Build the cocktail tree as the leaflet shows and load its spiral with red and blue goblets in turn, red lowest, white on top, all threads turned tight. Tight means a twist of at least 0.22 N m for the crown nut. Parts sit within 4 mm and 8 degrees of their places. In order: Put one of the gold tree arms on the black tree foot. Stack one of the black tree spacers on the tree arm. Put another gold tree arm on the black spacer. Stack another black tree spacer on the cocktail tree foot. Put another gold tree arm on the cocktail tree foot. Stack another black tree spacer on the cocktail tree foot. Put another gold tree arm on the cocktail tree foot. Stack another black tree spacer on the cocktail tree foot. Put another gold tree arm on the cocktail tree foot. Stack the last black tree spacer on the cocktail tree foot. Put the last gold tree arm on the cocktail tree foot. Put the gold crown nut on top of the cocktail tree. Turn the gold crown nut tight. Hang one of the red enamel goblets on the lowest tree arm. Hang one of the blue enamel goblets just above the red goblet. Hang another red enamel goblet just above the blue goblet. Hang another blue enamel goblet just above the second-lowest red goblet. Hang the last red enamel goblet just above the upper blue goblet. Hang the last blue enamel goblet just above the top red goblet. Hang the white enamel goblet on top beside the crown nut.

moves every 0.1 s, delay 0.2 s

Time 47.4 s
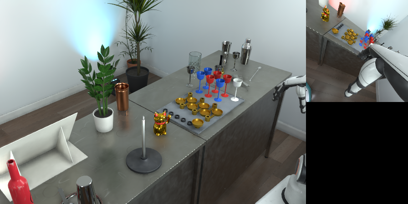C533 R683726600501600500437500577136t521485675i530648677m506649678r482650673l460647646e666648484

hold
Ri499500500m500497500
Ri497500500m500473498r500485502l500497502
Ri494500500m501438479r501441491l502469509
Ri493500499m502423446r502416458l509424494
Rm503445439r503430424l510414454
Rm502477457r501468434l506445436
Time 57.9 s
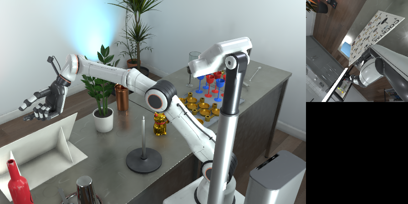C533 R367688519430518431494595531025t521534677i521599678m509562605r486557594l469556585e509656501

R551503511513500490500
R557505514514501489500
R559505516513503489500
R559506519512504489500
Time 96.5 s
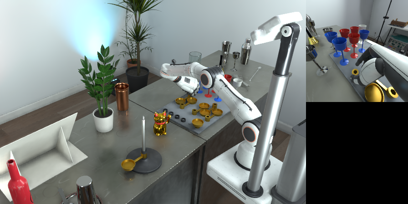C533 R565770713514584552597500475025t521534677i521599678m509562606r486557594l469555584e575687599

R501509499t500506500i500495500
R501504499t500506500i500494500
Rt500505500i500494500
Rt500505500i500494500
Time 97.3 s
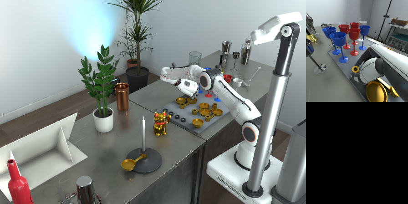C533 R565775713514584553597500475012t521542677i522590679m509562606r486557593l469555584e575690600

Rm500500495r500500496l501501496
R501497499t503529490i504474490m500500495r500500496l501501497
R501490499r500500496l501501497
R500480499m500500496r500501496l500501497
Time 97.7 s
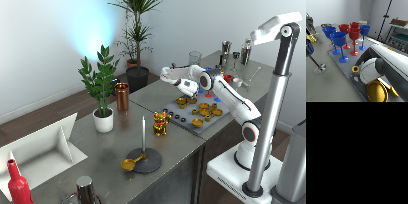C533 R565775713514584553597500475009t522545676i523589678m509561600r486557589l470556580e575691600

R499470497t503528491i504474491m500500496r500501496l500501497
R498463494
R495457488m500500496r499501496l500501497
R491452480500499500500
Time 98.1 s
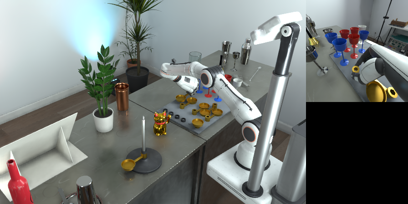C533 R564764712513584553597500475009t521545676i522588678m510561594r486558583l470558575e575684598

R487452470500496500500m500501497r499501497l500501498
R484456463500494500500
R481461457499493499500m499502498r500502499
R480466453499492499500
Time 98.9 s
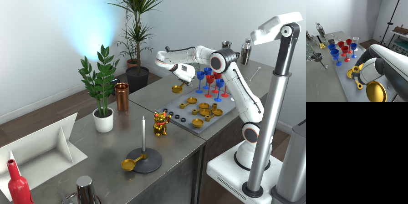C533 R550732682504583555600500493010t521545676i522589678m509564589r486560580l469559573e580653574

R477482447499490500500
R477483447499489500500
R477484447499489500500
R478485447498489500500
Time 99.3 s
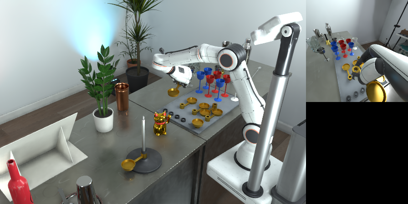C533 R539724659495583555600500509010t521545676i522589678m509564589r486560580l469559573e585641558

R477486447498488500500
R477486446499488500500
R477487446499488500500
R477487447499488500500
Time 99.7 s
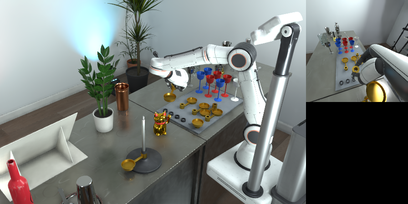C533 R528718636485583553596500527010t521545676i522589678m509564589r486560580l469559573e592635544

R477488448499488500500
R477488448498488500500
R477487447498489500500
R476487447499489500500
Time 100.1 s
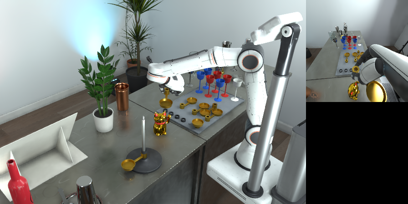C533 R517712613477583550590499543010t521545676i522589678m509564589r486560580l469559573e598632536

R476488447499489500500
R476488447499490500500
R476488447499490501500t504528491r500501499
R476489448499491501500
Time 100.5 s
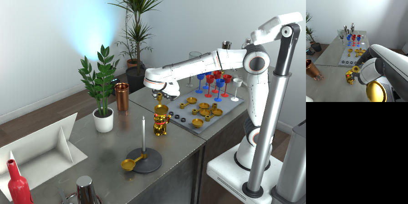C533 R505706586469584545581499558010t521545676i522589678m509564589r486560580l469559573e600631530

R477490449499492500500
R478492452498493500500
R480495458
R483498465499498501500
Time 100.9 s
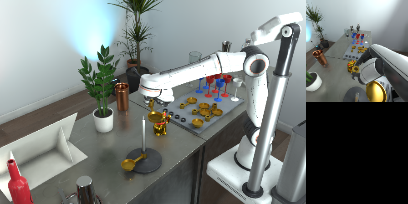C533 R496703566464584542575499566010t521545677i522589678m509564589r486561579l469559572e598632527

R488505475
R493509484
R497507493
hold
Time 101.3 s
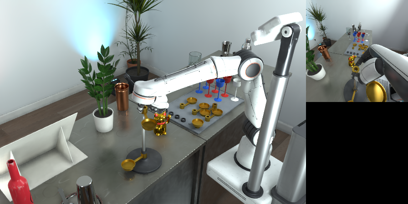C533 R489703552463584541573499568010t521545677i522589678m509564589r486561579l469559572e591634523

hold
hold
hold
hold
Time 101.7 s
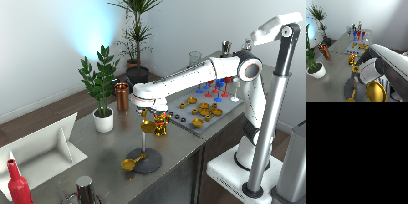C533 R489705551463584540573500568010t521545677i522589678m509564589r486561579l469559572e590635522

R502499502
hold
hold
hold
R500499501497500497500
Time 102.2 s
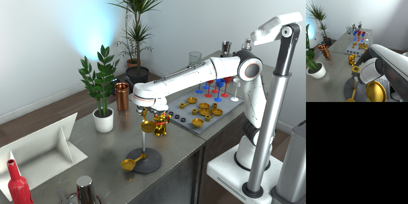C533 R489705552463584540573500568010t521545677i522589678m509564589r486561579l469559572e590634522

R499501501495500496500
R499506502495500497500
R501512501497501498500
R501512501
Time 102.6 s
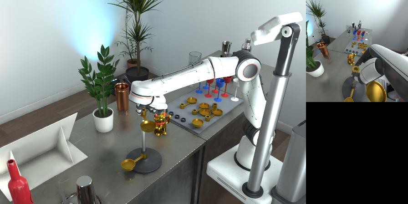C533 R488706552466587535573500568010t521545677i522589678m509564589r486561579l469559572e588635523

R501510500
R502505500
hold
hold
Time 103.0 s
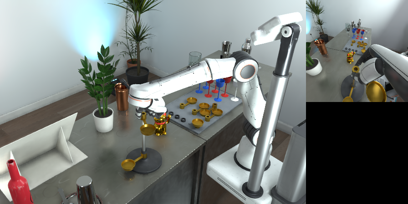C533 R488711552467588535573500568010t521545677i522589678m509564589r486561579l469559572e587636522

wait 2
R501500500499501500500
R502500500499502499500
R502502501500502499500t505528491
R501504501500501500500
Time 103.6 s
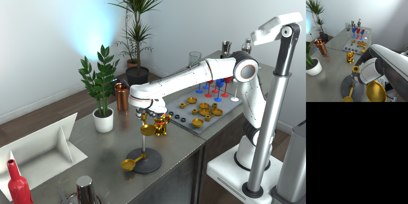C533 R488711552468588535574501568010t521545677i522589678m509564589r486561579l469559572e587636522

R501505500
R502504500
R502503500
hold
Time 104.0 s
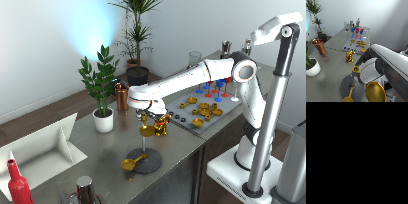C533 R488713552469588535575500566010t523545677i522589678m509564589r486561579l469559572e585636522

hold
hold
R501506501
R501514501
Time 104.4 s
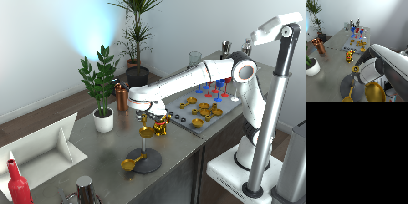C533 R488714552469588535575500566010t523545677i522589678m509564589r486561579l469559572e585636522

R501521500
R502524500
R502528501
R502531501
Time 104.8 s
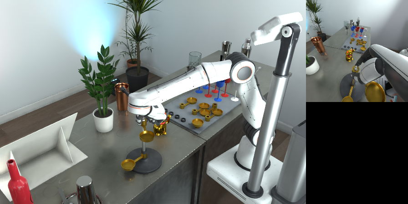C533 R488721552469588535575500566010t523545677i522589678m509564589r486561579l469559572e584637522

R502536501
R502539501
R502539501t502528491
R502535501
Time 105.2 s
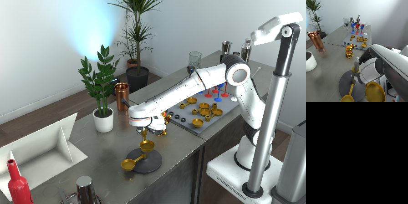C533 R488736552469588536575500566010t523544677i522588678m509564589r486561579l469559572e580639521

R503530501
R503527501
R503522500
R502519500
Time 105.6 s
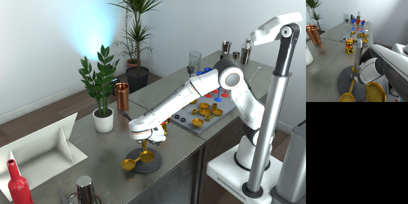C533 R488751552469588536575500566010t522544677i522588678m509564589r486561579l469559572e573643520

R502514501
R503509501t502522494i503480494
R503504501t501507498i501493498
Rt500499500i500501500
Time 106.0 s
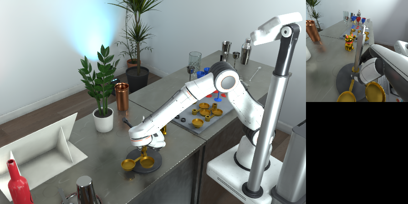C533 R488759552469588535575500566010t522544677i522588678m509564589r486561579l469559572e569645519

Ri500502500
Rt500499500i500502500
Rt500499500i500503500
R501499500t499495499i499506500m500499502r500499502l500499502
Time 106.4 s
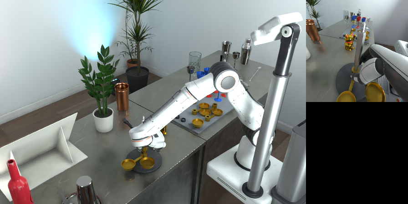C533 R488760552469588535575500567015t523541677i522590678m509564589r486561579l469559572e569646519

Rt499491499i499508500m500500503l500499504
Rm500498510r500497508l500498504
Rt499497500m500499507r500498506l501498508
Ri500501500m500499510
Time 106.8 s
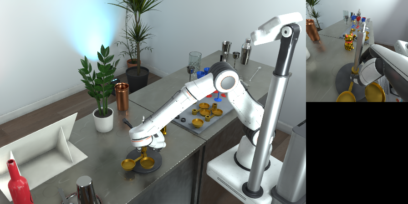C533 R488760552469588535575500566026t522533676i521598678m509563593r486559583l469558576e569646519

Rm500500507r500500503l500501504
Rt500501500m500500507r500500503l500500503
hold
Rr500500503
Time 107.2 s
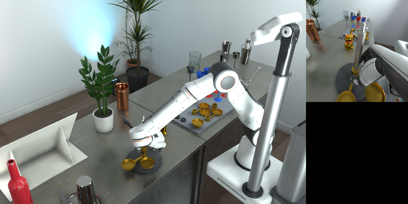C533 R488760552469588535575500566026t521533677i522599678m509561603r486558588l469557582e569646519

R501497501r500500503l501499501
R501488500
R501476500r500499502
R501464500
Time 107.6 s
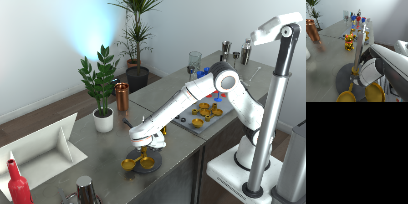C533 R488759552469588535575500566025t522533677i522599678m509561605r486558592l469556584e569646519

R501457500
R500449500
R500443500
R500440500
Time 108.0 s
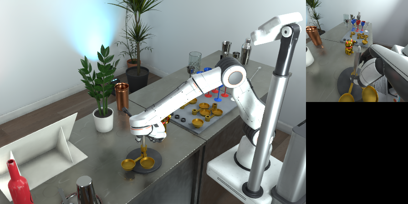C533 R489743551469588534575501567025t522533677i522599678m509561605r486557594l470555585e576641520

R500439501
R500439504
R502441510
R505451525
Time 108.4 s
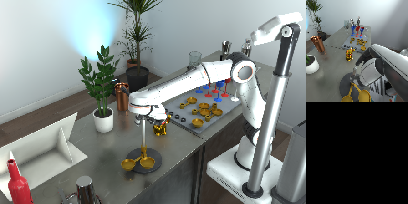C533 R489717552469589534575501567025t522533677i522599678m509561605r486557594l470555585e584637522

R509466541
R512487553
R515505557
R516517557501501500500
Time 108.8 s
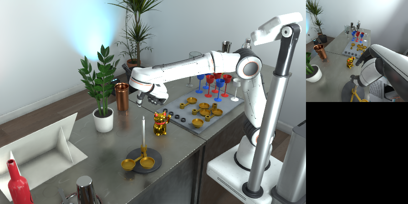C533 R492698568469589534575501566025t522533677i522599678m509561605r486557594l470555585e593633527

R516521555501502500500
R515525554500505500500
R515526553499509499500
R515528553499511498500
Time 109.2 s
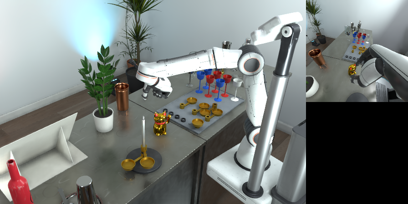C533 R497706589470589535576501565025t522533677i522599678m509561605r486557594l470555585e595633531

R515528552499511498500
R515529552499512499500
R515529551498513499500
R515530552498514499500
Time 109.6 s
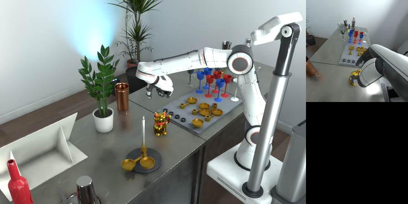C533 R504720615478591536586501550025t522533677i522599678m509561605r486557594l470555585e586636540

R516531551498514499500
R516532551498514499500
R516532550498513499500
R516534549497513499500
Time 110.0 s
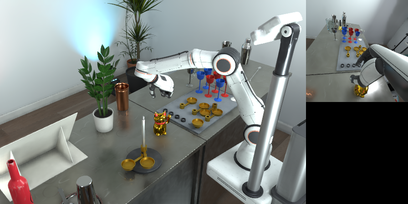C533 R510731634487592536594501534025t522533677i522599678m509561605r486557594l470555585e578642549

R515536546498513500500
R514539542498511500500
R513539536499509500500
R510538527499508500500
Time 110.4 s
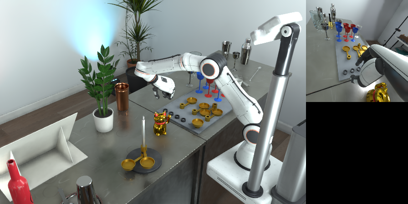C533 R516747655495594533599500514025t522533677i522599678m509561605r486557594l470555585e568655565

R507535518499506500500
R504529509500504501500
R502522503501502501500
R501511500
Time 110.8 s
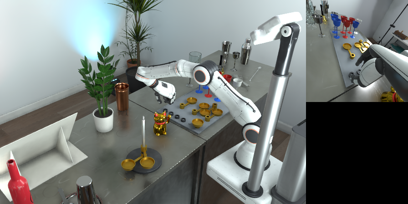C533 R520763666500595531600500503025t522534677i522599678m509561605r486557594l470555585e562670576

R501502500500500500500
hold
hold
hold
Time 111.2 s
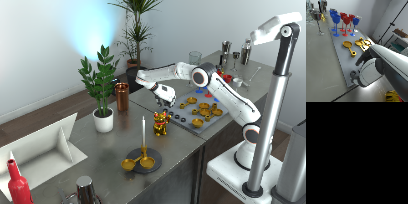C533 R520767666500595531600500502025t522534677i522599678m509561605r486557594l470555585e561673578

hold
R501499499
hold
hold
R502499499
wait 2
R501507499500500499500
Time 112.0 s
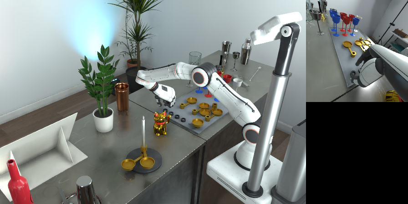C533 R520768666500595531600500502025t522534677i522599678m509561605r486557594l470555585e561673578

R501514499500500498500
R501517500
R500515500t500502500i500497500
R501512499t500505500i500495500
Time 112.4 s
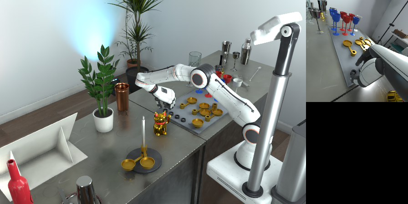C533 R520772666501595531600498502025t522534677i522599678m509561605r486557594l470555585e560675579

R501508499
R501504500t500504500i500495500
Rt500504500i500495500
Ri500495500
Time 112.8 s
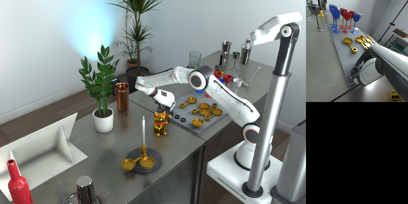C533 R520777666501595531600498502019t522538676i522595678m509561605r486557594l470555585e559678579

Rt500504500i500495500
Rt499504500i500494500
Rt499500500i500498500
Rt500508498i501492497m500500498r500500499l500500499
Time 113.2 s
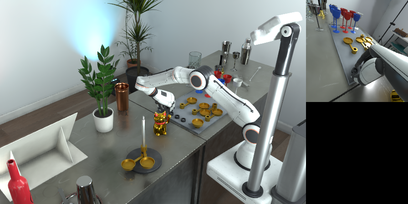C533 R520777666501595531600499502014t522540677i522590679m509561605r486557594l470555585e559678579

Rt501516496i502485495m500500495r500500496l501500496
R502501499t502523493i503480493
Rm500500495r500500496l501501496
R502499499i503480494m500500495r500500496l501501496
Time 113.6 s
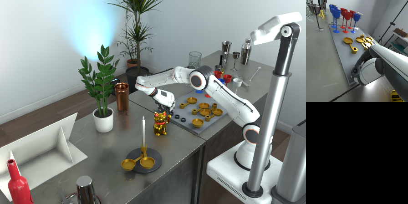C533 R520777666501595531600499502012t522541677i522588678m509562601r486557590l470556581e559678579

R502491500t501521494r500500496
R501480500m500500496r499501496l500501497
R501470496500498500500i503479493m500500496r499501496l500501497
R500464490500495500500
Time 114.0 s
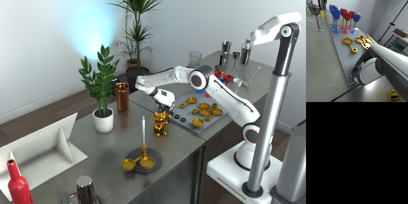C533 R520775666501595531600498502011t522542676i522588678m509562597r487557586l470557578e559677579

R499459481500493500500m500500496r500501496l500501497
R498455474500492500500
R497454467499491499500m500501497r500502498l500501498
R496455462499489499500
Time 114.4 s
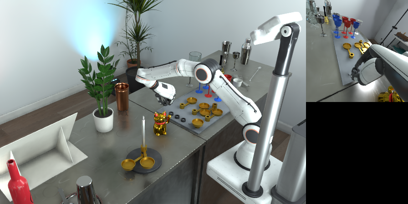C533 R519758660498595531599499510011t522542676i522588678m509562592r486558582l469558574e563666574

R494457458500488499500m500502498r499502499l500501499
R493459456500488500500
R492461455499488500500r499502499
R492463454499488499500
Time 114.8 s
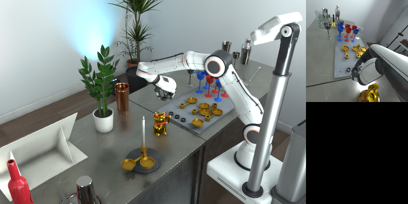C533 R516740643493595531596498527012t522542676i522588678m510564589r486560580l469559573e572650560

R490465452499487499500
R489466451499487500500
R489468451499487500500
R488470450499488500500
